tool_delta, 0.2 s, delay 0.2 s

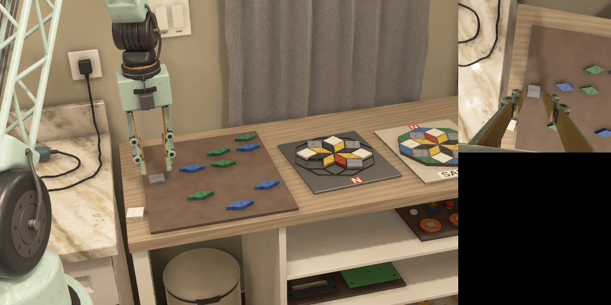R -228 726 1311, 1 100 0, 98 -1 21, 49. Camera 792, -3 48 88, 100 6 0

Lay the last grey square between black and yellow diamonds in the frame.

R500498503502500500500
